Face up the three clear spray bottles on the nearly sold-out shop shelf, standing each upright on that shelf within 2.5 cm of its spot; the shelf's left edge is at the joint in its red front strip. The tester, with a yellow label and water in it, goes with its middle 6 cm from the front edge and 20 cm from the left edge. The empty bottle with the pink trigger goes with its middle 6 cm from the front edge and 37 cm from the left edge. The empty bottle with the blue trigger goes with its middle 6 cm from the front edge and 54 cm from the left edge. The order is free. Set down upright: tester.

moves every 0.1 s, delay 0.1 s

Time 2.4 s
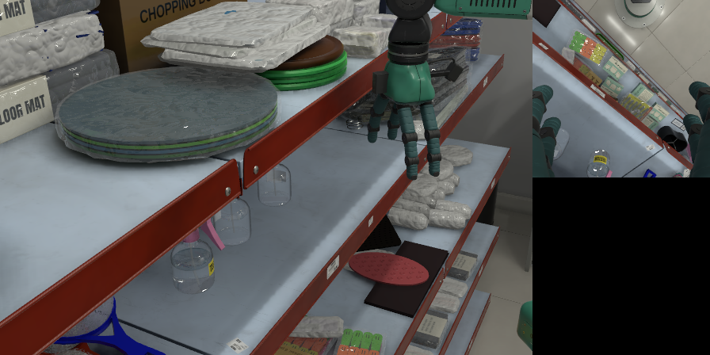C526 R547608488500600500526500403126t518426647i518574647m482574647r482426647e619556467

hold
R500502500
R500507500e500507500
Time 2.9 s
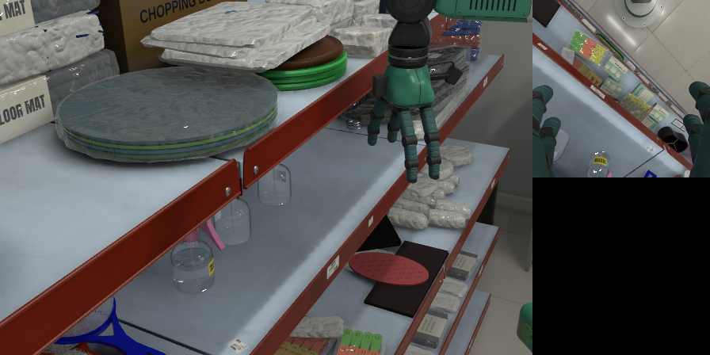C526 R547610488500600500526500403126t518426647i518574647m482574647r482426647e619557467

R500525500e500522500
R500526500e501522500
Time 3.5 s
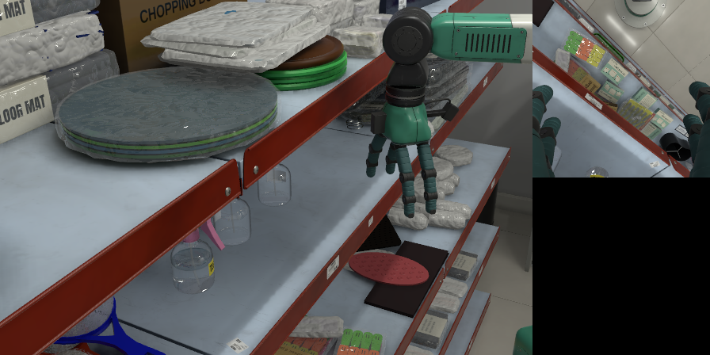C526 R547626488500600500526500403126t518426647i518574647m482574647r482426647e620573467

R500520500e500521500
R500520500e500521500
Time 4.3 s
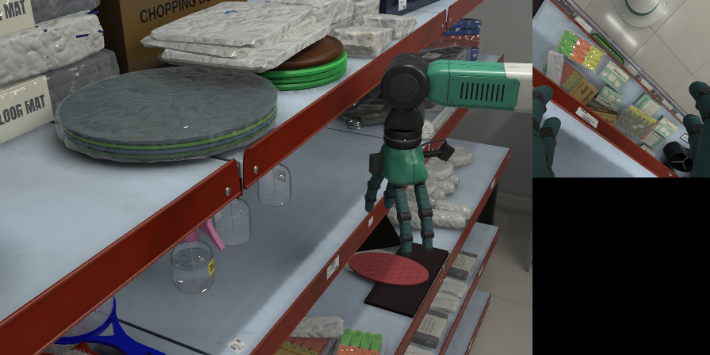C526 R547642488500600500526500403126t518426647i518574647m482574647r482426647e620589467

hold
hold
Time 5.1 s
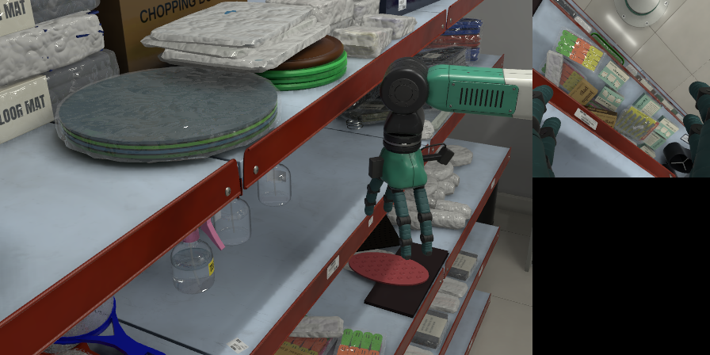C526 R547643488500600500526500403126t518426647i518574647m482574647r482426647e619592467

R487504492498506505500
R481505489497508507500
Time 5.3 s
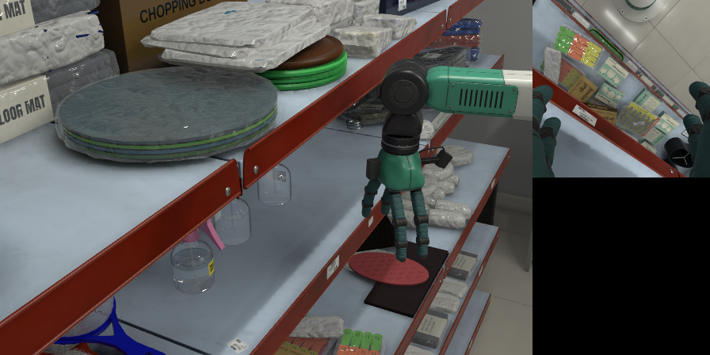C526 R545644486497600499523500403126t518426647i518574647m482574647r482426647e619592467

R477505486495510509500
R473505482494512511500
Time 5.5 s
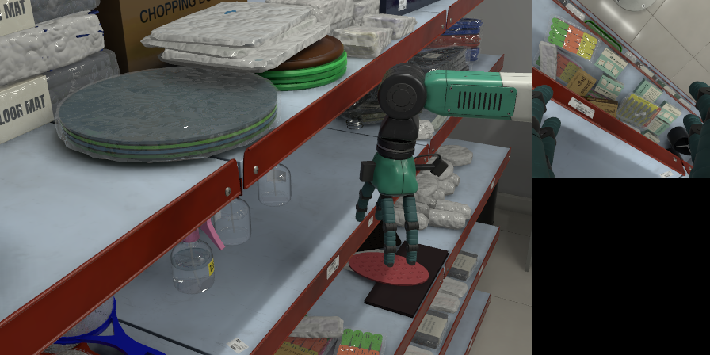C526 R539645483489599496515497401126t518426647i518574647m482574647r482426647e618592467

R468505479492514513500
R465503476490516514500
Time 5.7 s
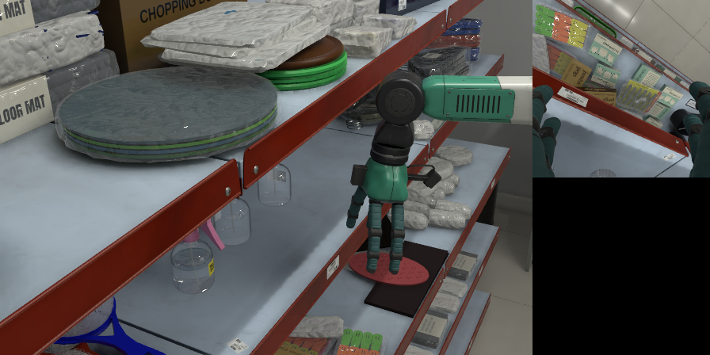C526 R534646479483598493508494400126t518426647i518574647m482574647r482426647e618592467

R463502474487519514500
R461500471484522514500
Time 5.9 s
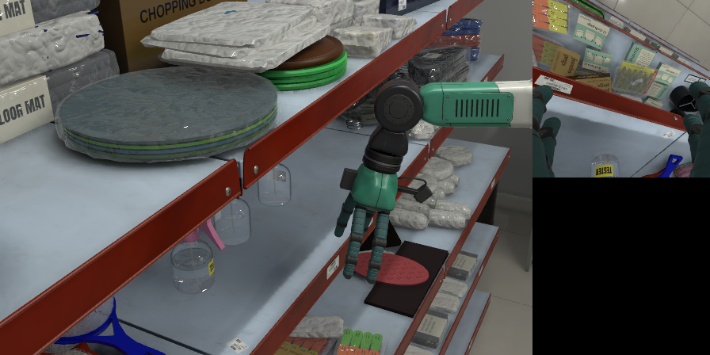C526 R526647474472595488496486401126t518426647i518574647m482574647r482426647e618592467

R460497470481524514500
R460495470479525514500
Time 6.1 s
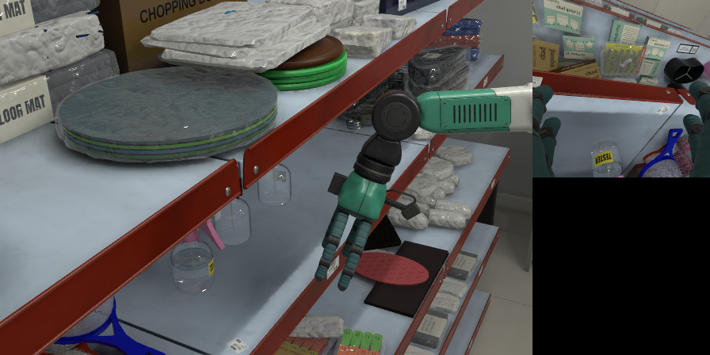C526 R517646467460590482481473405126t518426647i518574647m482574647r482426647e617592466

R460493471477527514500
R461490473474529513500
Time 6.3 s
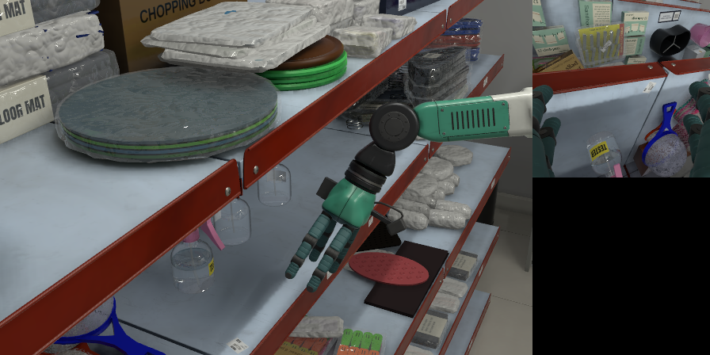C526 R509645460448582477468456416126t518426647i518574647m482574647r482426647e616592466

R463488476471530512500
R466487480469531511500
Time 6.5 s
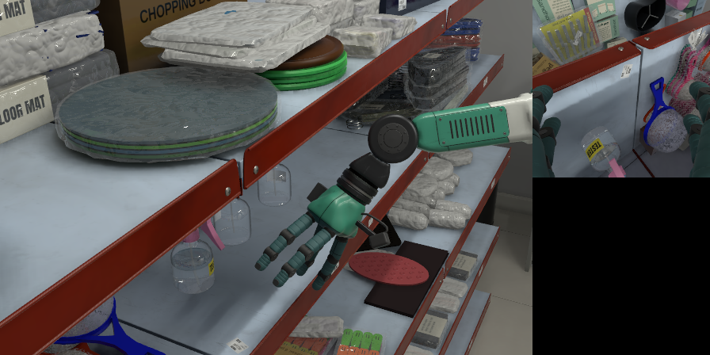C526 R500642454436573474456438435126t518426647i518574647m482574647r482426647e615592465

R470487485467531511500
R473487490465532510500
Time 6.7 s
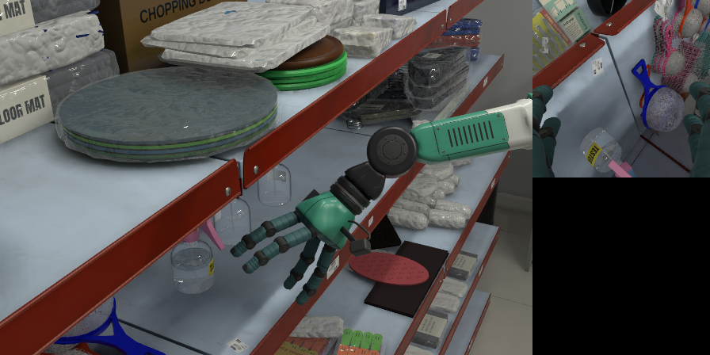C526 R493639450426562474449423462126t518426647i518574647m482574647r482426647e615592464

R477489496465531509500
R481491500465531509500
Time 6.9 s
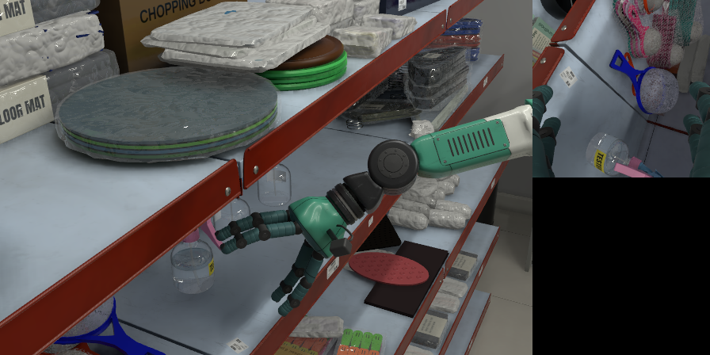C526 R487636449417551478449414496126t518426647i518574647m482574647r482426647e614592463

R486494504465530508500
R491496508466529508500
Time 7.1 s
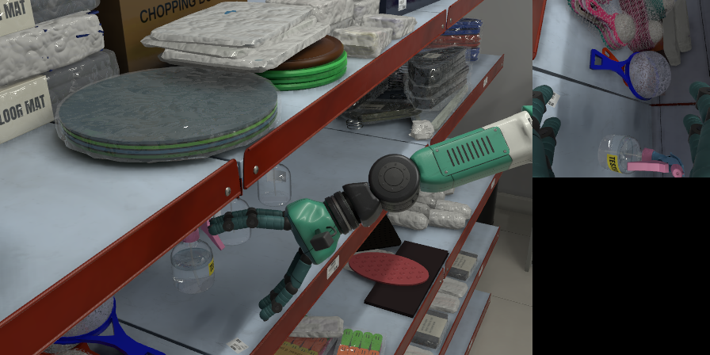C526 R483635449410541486457415529126t518426647i518574647m482574647r482426647e613593462

R495498511467529508500
R500501512468528508500
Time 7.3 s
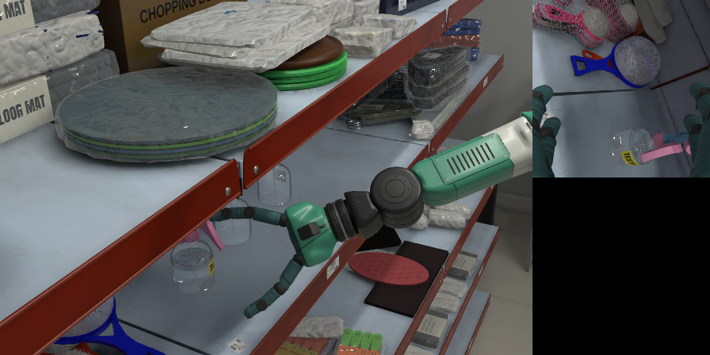C526 R481634452406534497470424558126t518426647i518574647m482574647r482426647e613593462

R504503513470526509500
R507505514472525509500
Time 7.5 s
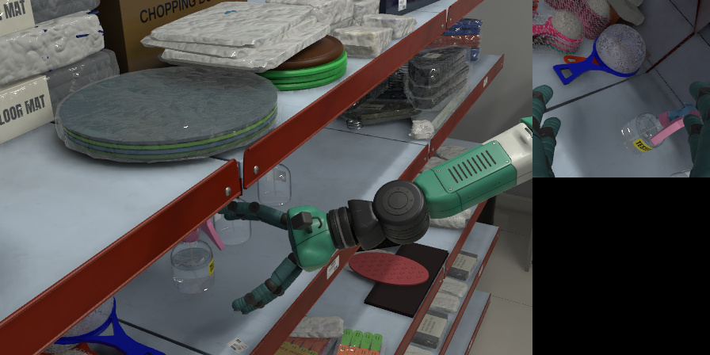C526 R481634455405529508488439578126t518426647i518574647m482574647r482426647e612593460

R510507514474524508500
R512508513477522508500
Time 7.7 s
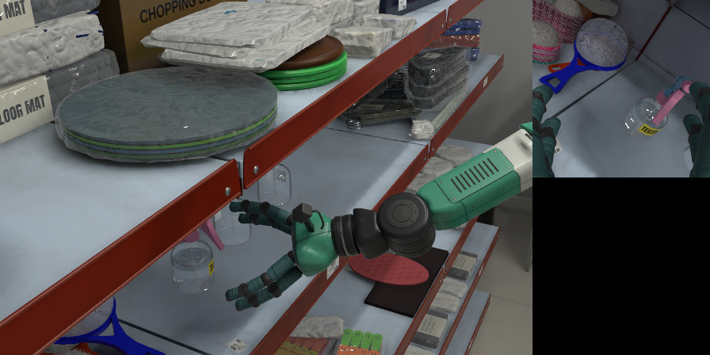C526 R483635458406526520507457590126t518426647i518574647m482574647r482426647e612593459

R513508512480519507500
R513508511483517507500
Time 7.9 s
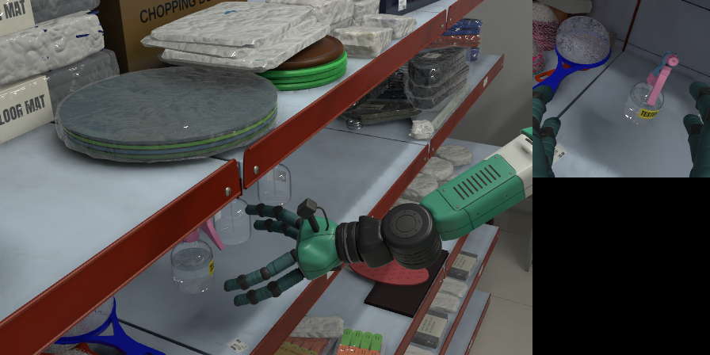C526 R487637462409526532526476594126t518426647i518574647m482574647r482426647e612593458

R513508509486516506500
R512507508489514505500
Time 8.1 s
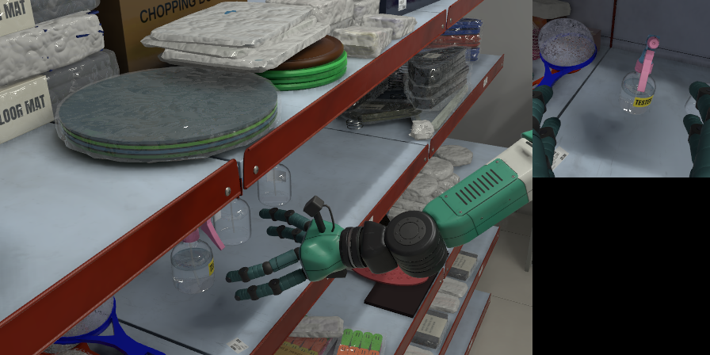C526 R489639464411525538535486592126t518426647i518574647m482574647r482426647e612593458

R510505506491511504500
R508504505493507503500
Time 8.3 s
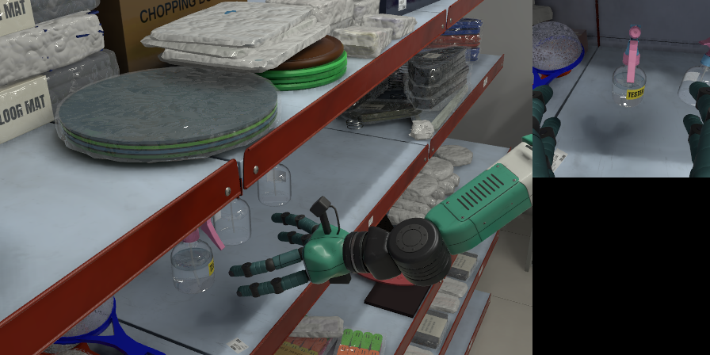C526 R491640466414526544544494589126t518426647i518574647m482574647r482426647e612593457

R505503503496505502500
R502502502
